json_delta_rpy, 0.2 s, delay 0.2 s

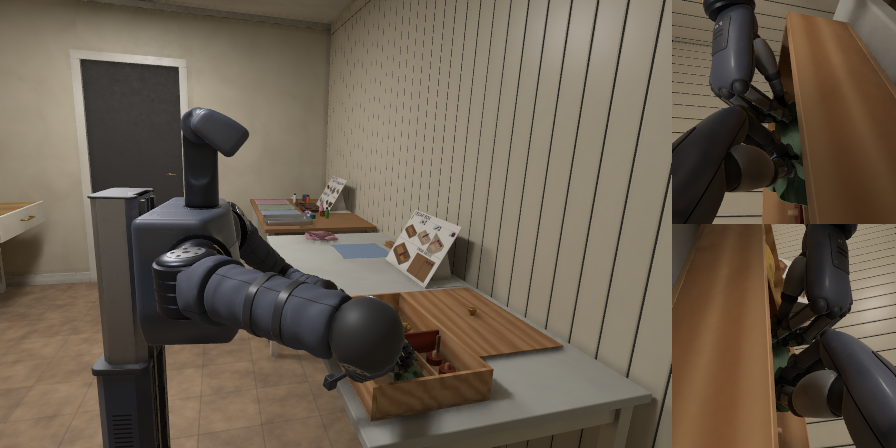R 509 -45 73, 69 22 -69, 6 93 36, 0, tips 17 44 125, 22 56 127, 4 49 126, -13 47 122, -28 49 109. L 497 37 74, 72 1 -70, -26 94 -24, 0, tips 15 -45 125, 23 -55 127, 4 -53 128, -13 -47 122, -28 -48 109. Base. Camera 223 -880 605, 13 97 -21, 99 -13 4

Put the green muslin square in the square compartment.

{"right": {"position": {"x": -2.9, "y": -0.6, "z": -2.8}, "rotation": {"roll": -0.3, "pitch": 2.1, "yaw": 0.2}}, "left": {"position": {"x": -2.8, "y": -0.4, "z": -3.0}, "rotation": {"roll": -0.6, "pitch": 2.0, "yaw": -0.1}}}
